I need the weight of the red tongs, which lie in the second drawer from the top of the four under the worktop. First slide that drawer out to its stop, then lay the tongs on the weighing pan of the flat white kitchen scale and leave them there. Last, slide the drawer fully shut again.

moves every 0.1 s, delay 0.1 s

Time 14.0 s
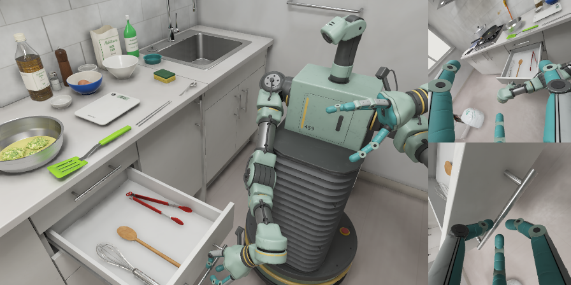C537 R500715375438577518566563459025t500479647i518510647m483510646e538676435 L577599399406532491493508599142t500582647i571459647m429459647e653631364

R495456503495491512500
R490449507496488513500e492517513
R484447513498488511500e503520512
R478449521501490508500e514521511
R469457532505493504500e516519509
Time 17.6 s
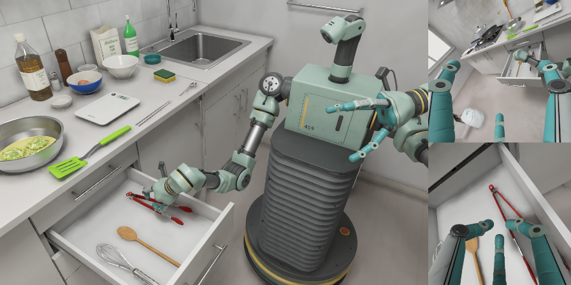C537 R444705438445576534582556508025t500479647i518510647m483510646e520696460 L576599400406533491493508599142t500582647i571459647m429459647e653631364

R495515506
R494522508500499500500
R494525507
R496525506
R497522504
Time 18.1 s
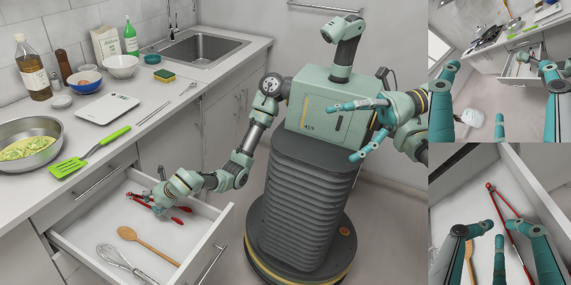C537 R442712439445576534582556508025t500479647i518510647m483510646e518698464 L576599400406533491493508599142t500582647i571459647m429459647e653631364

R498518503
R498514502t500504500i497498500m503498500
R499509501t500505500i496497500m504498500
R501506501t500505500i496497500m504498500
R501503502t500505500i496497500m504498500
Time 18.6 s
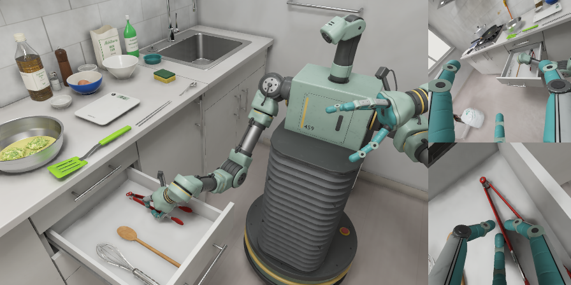C537 R441719440445576533582556508017t500484647i515508647m486508647e517701469 L576599400406533491493508599142t500582647i571459647m429459647e653631364

R501502502t500505500i495498500m504498500
R501501502t500505500i495498500m504498500
R501501502t500505500i495497500m501500500
Rt500501500i495497500m500501500
Rt500502499i499499499m502499499
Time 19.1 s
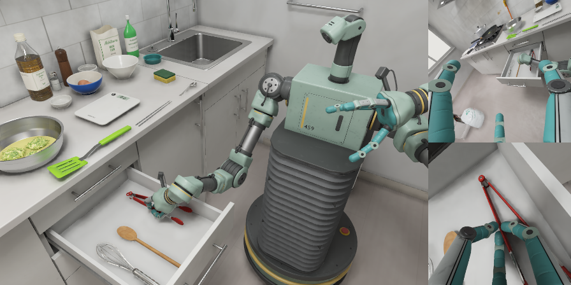C537 R442720440444576533582556509007t500489647i509506647m488506647e517701470 L576599400406533491493508599142t500582647i571459647m429459647e653631364

Rt500513493i486492490m516491491
Rt500523485i474485478m528484479
Rt500529479i466480467m533482470
Rm529487475
R501499500t500526481m529486473
R502495499i468479469
R502490497t500526482e497496495
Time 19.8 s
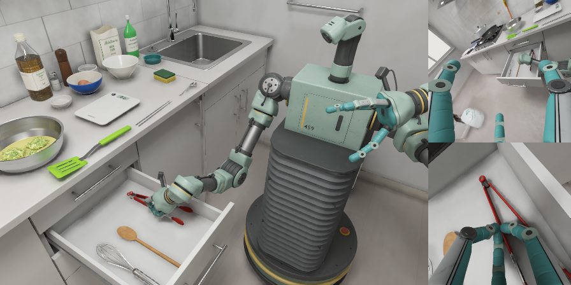C537 R441720441444576533582556509000t500492645i507506646m494501643e517702470 L576599400406533491493508599142t500582647i571459647m429459647e653631364

R503482495e497493490
R504473493t500524483i470480472m527487476
R508466490t500519488i478482480m522491484
R512460487i479482481
R516458485t500520487i477481479m523491482
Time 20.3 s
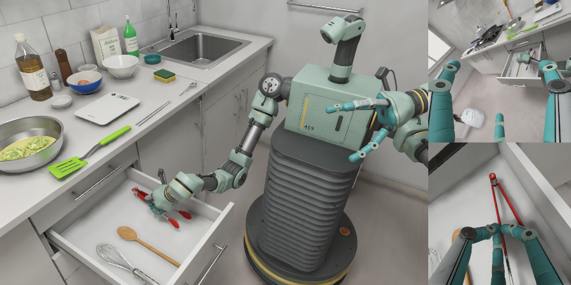C537 R443714438445576533582556509000t500493645i505507645m493499643e518699466 L576599400406533491493508599142t500582647i571459647m429459647e653631364

R519459485t500523485i474479475m526489479
R519463487t500525482i472478471m529488475e524479463
R516469489t500526481i470477469m530487473e523481468
R511479493
hold
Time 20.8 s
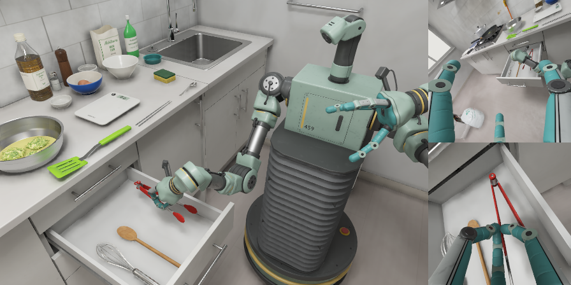C537 R449699433445576533582556508000t500493645i505507645m493499643e526692452 L576599400406533491493508599142t500582647i571459647m429459647e653631364

hold
hold
hold
hold
R502487499502499500500
R503475497504499500500
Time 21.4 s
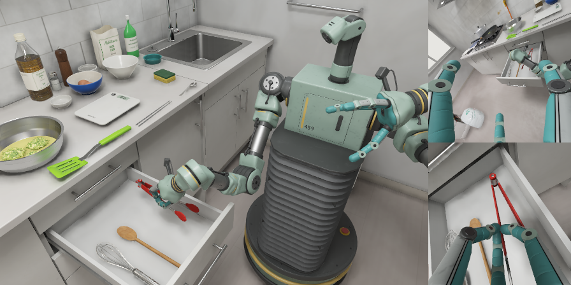C537 R450697432444576533582556509000t500493645i505507645m493499643e528691450 L576599400406533491493508599142t500582647i571459647m429459647e653631364

R505458494506498501500
R506445494509497502500
R505434494510496504500
R504428497512496505500
R500426501512495505500
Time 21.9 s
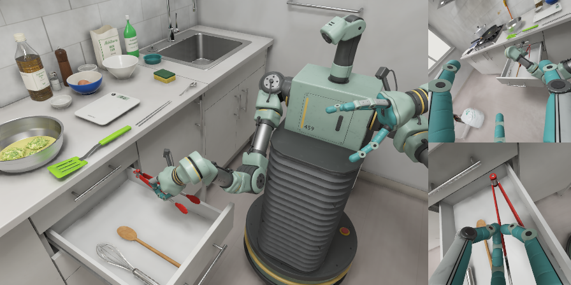C537 R452681430442572538581557516000t500493645i505507645m493499643e530681441 L576599400406532491493508599142t500582647i571459647m429459647e653631364

R495426505513494505500
R488427512512493504500e487463485
R481431519511493502500m530488474
R472437528509492500500
R465444535507492497500
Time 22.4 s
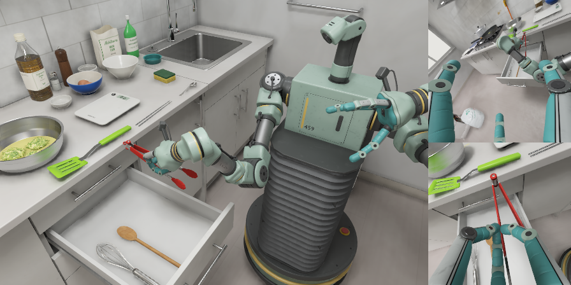C537 R449653432435562543576557532000t500493645i505507645m493499643e529666433 L577599400406532491493508599142t500582647i571459647m429459647e653631364

R458453541505491495500i471477470
R454460545503490494500
R451467549502490493500
R450472551501489493500e453469518
R450477552500489493500e451471523
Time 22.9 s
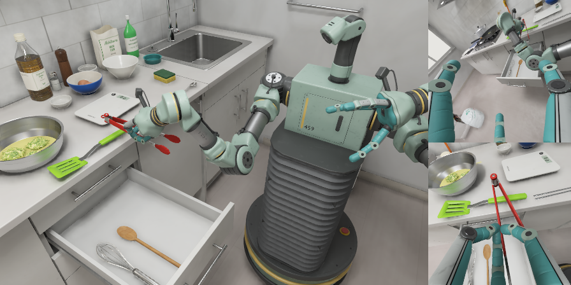C537 R433635447434563540574550545000t500493645i505507645m493499643e515652433 L576599400406532491493508599142t500582647i571459647m429459647e653631364

R450480554500488493500
R450483555499488494500
R450485556499487494500
R450488557499486495500
R451491558499486495500
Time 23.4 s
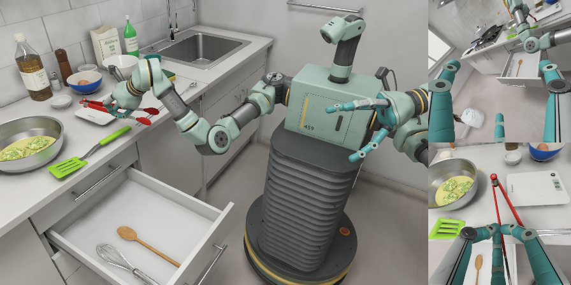C537 R413628467435570529571543556000t500493645i505507645m493499643e496640444 L576599400406533491493508599142t500582647i571459647m429459647e653631364

R452494559499485496500
R453498559498485497500
R454503558498484498500
R457509556498485499500
R463516550499486499500
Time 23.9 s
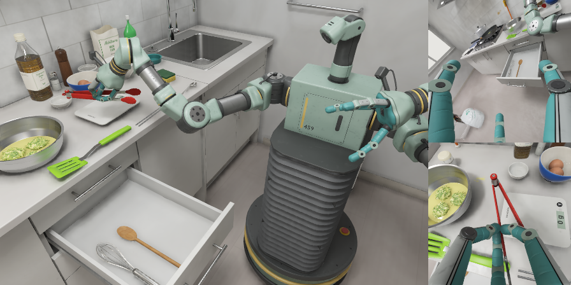C537 R393627489435574515561540569000t500493645i505507645m493499643e480629461 L576599400406533491493508599142t500582647i571459647m429459647e653631364

R469520542499489500500
R478522530499492500500
R485520521499494501500e490514521
R492514512e495513513
hold
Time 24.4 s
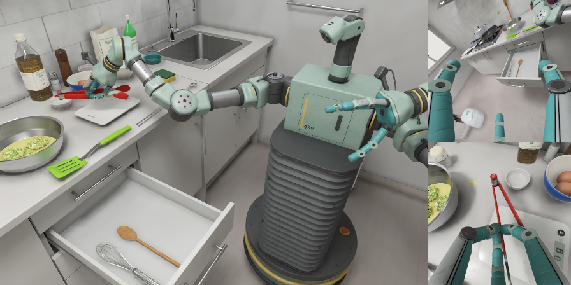C537 R381635505434575504551540576000t500493645i505507645m493499643e472629476 L576599400406533491493508599142t500582647i571459647m429459647e653631364

hold
hold
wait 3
R503497500
hold
hold
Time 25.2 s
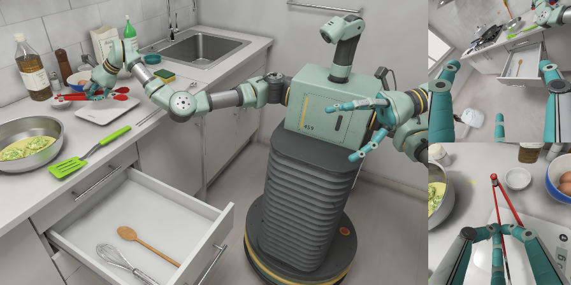C537 R380637506434575503549541577000t500493645i505507645m493499643e471631478 L576599400406533491493508599142t500582647i571459647m429459647e653631364

hold
hold
R500506501
R499515502
R498522502
R498523502
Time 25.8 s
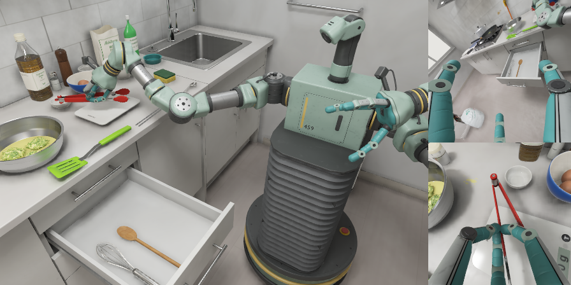C537 R380640506434575503549541577000t500493645i505507645m493499643e471632478 L576599400406533491493508599142t500582647i571459647m429459647e653631364

R499521502
R500517502
R501513501
R501510500t500520487i476483479m524490482
Rt500507496i491493494m509496495
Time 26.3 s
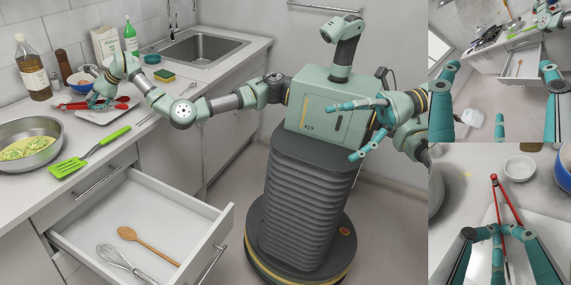C537 R379648507434575503549541577000t500493645i505507645m493499643e472639478 L576599400406533491493508599142t500582647i571459647m429459647e653631364

Rt500499500i501500500m499500500
R502497501t500498500i502500500m499501500
R502495501t500498500i503501500m498502500
R502494501t500497499i503501499m497502499
R501494501t500494500i508502500m494507501
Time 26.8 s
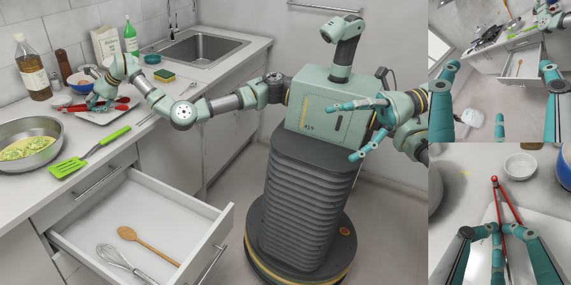C537 R379649507434575503549541577006t500489646i508509646m490500644e472640478 L576599400406533491493508599142t500582647i571459647m429459647e653631364

R501494501t500494501i508501501m492509503
R501494501t500495501i506500501m492510503
R502495501m494510503
Rm497509502
R502497500i501500500
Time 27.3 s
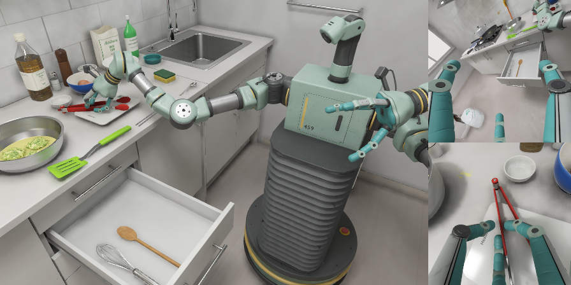C537 R379647507434575503549541577023t500482646i515509646m480511647e471639478 L576599400406533491493508599142t500582647i571459647m429459647e653631364

Rm501504500
Rm502502500
Rm502501500
Rm503499500
R501493501m503498500
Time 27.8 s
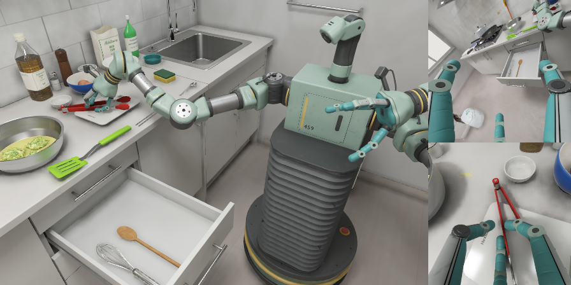C537 R379647507434575503549541577024t500482646i516510646m480514647e471639478 L576599400406533491493508599142t500582647i571459647m429459647e653631364

R502485501
R506473496503497497500m503498499
R514463488507493492500m502498499
R526460473512490486500m502498499
R538464457515489482500m501498499
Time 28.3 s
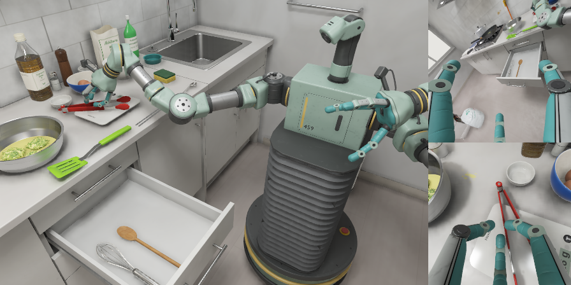C537 R381640505437578503548535580022t500482646i516510646m484511647e471633478 L576599400406533491493508599142t500582647i571459647m429459647e653631364

R547475443516492481500m500498500
R552487436516495482500t500501500i499499500m501498500
R555499433515499485500t500504500i496498500m503497500
R556507432513502489500t500504499i495497498m505497498
R557514433511504493500t500500501i500499500m501500500
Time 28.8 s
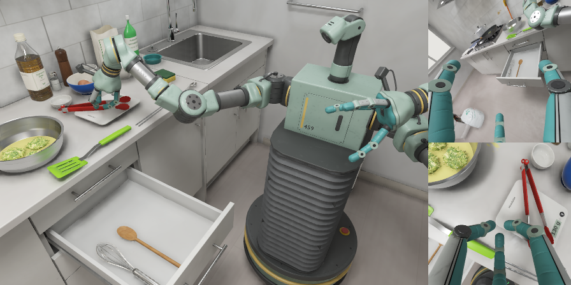C537 R399634482456588516545507589016t500484646i514508646m486508646e479623464 L576599400406533491493508599142t500582647i571459647m429459647e653631364

R557518434509505496500t500504498i495497497m506497497e544527448
R557522435507506499500t500513494i485491491m515491491
R556525436505506502500t500500501i501501501m499500501
R555528437503505505500t500503498i496498498m504498498
R555530438502504507500t500495503i506504504m494504504
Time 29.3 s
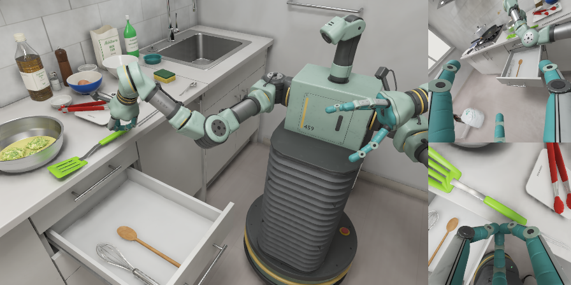C537 R421642456460587528552496586003t500490645i508504643m492504644e497633443 L576599400406533491493508599142t500582647i571459647m429459647e653631364

R555532438500502508500i504502503
R554534438499501509500e553549481
R554536439498498510500m498501501e550550487
R553538440498496510500e548552494
R553539441498493510500e547551499
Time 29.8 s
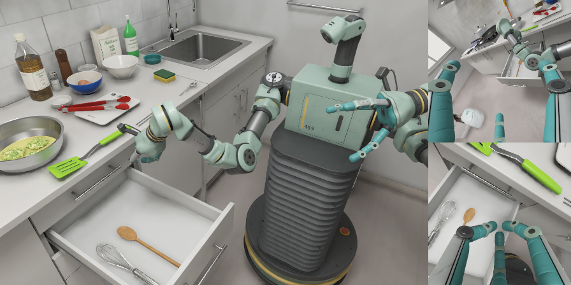C537 R441655431450581529553502585012t500486647i512507647m488507646e518651432 L576599400406533491493508599142t500582647i571459647m429459647e653631364

R553540442497491510500e544549504
R554540443497489509500e541547509
R554541444498487509500e537545512
R555542445499485508500e526544517
R555543447500482507500e519541520
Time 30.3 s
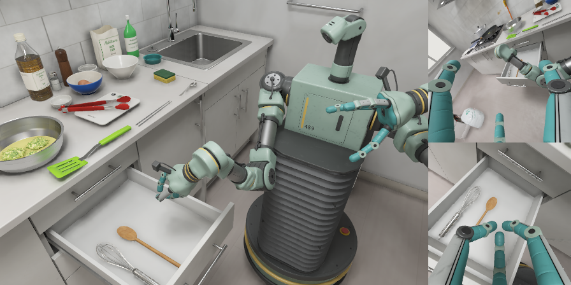C537 R464672405435573518539511592012t500486647i512507647m488507646e539674434 L577599400406532491493508599142t500582647i571459647m429459647e653631364

R557544449502480505500e515537521
R557546451503478504500e507532521
R556547455505477503500e505528519
R554547460506477502500e505524517
R548545467507478501500e507519514
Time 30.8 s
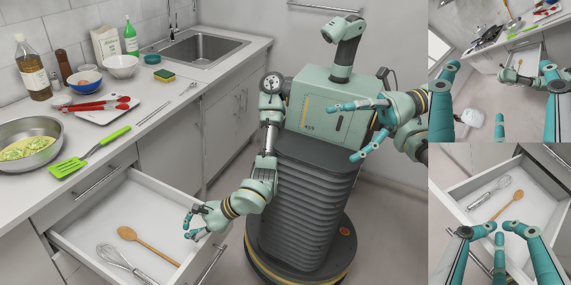C537 R483688387427569503513509599012t500486647i512507647m488507646e543685440 L577599400406532491493508599142t500582647i571459647m429459647e653631364

R542541473507479501500e503515512
R534534479506482501500e496511511
R526528485505486501500e493508509
R517519492503491500500e494505506
R509511497502495500500
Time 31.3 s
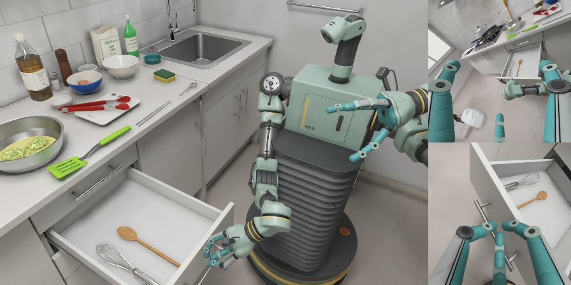C537 R499704376427567491488500599012t500486647i512507647m488507646e544692446 L577599400406532491493508599142t500582647i571459647m429459647e653631364

hold
hold
R500498501
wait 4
R498498502
hold
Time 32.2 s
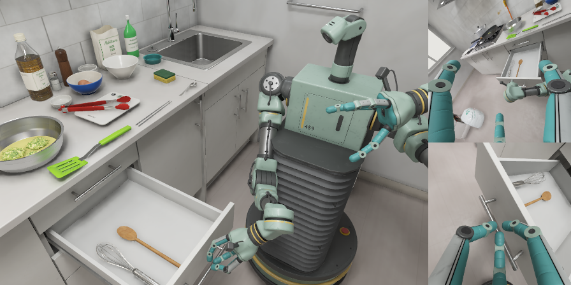C537 R500705376427567490486499599012t500486647i512507647m488507646e543692446 L577599400406532491493508599142t500582647i571459647m429459647e653631364

hold
hold
hold
R496500504
R491501506
R487503509
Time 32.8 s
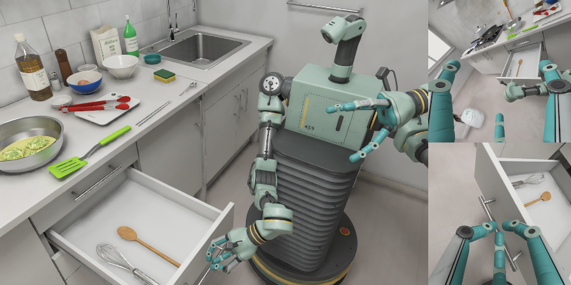C537 R499705376427567490486499599012t500486647i512507647m488507646e543692447 L577599400406532491493508599142t500582647i571459647m429459647e653631364

R485504510
R484504511
R483504512
R480502514
R475501516501500501500
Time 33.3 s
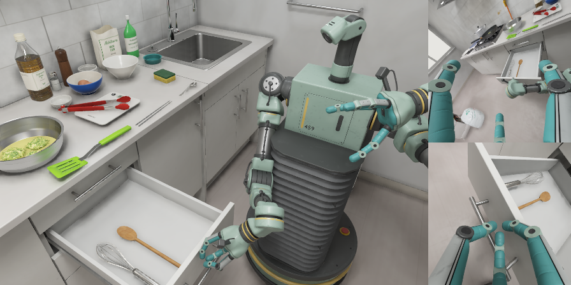C537 R494707379427567490486499599012t500486647i512507647m488507646e540695450 L577599400406532491493508599142t500582647i571459647m429459647e653631364

R464501522
R455502527502500502500i504505502e470509520
R446502533501500502500i505506503e464510525
R440502537502500503500i506507503e461509528
R437502539502500503500i506507503e461508531
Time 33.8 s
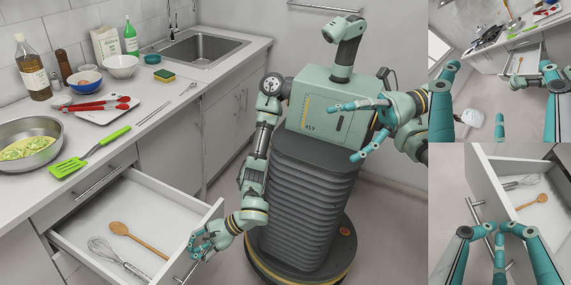C537 R482707387425566491485497599009t500486647i509504645m488507646e532698456 L577599400406532491493508599142t500582647i571459647m429459647e653631364

R436501540502500503500i505507503e461505531
R435500541502500503500i505507503e461503532
R435500541502500503500
R435499541502500503500i505506503
R435499541502500503500i505506503
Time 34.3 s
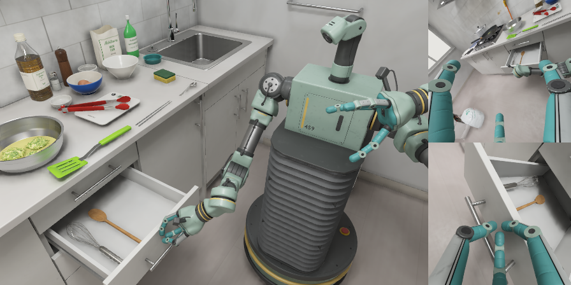C537 R458707401422563492485494599011t500486647i511506646m488507646e518700468 L577599400406532491493508599142t500582647i571459647m429459647e653631364

R435499541502500503500i505506503
R435499541502500503500i505506503
R435498541501501503500
R436498541501501503500i505506503
R437498540
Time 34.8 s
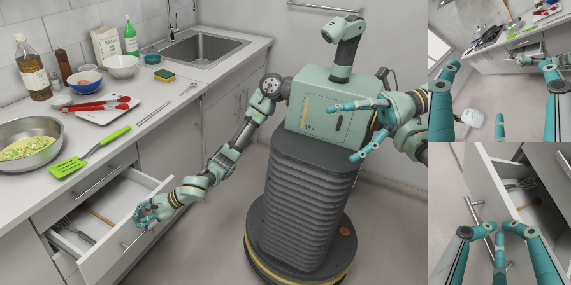C537 R433707416420560494485490598011t500486647i512507647m488507646e506699479 L577599400406532491493508599142t500582647i571459647m429459647e653631364

R439498539i506507503e472488525
R442498537500500501500
R447498535
R453498531
R459497527
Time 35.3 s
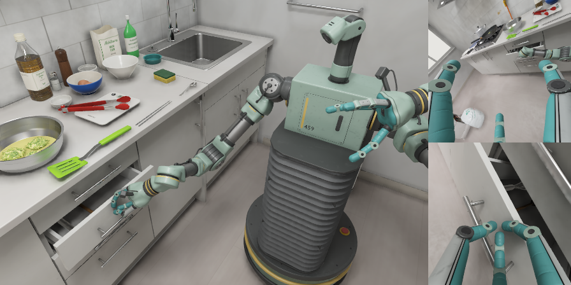C537 R411708430419558495486489598011t500486647i512506647m488507646e496695489 L576599400406533491493508599142t500582647i571459647m429459647e653631364

R465497523i506507502
R471497519
R477497516
R483498512
R490498508
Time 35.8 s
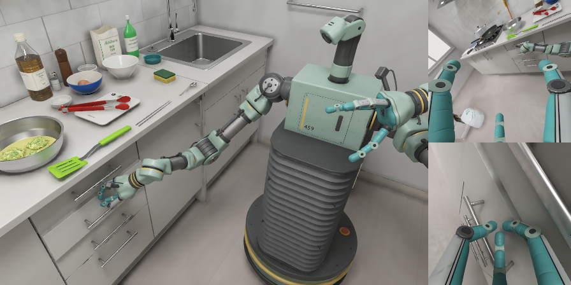C537 R398707438419558495486489598014t500486647i514509647m488507646e491692492 L576599400406533491493508599142t500582647i571459647m429459647e653631364

Ri501501501
Ri502501501
hold
Ri503502502
Ri504503502
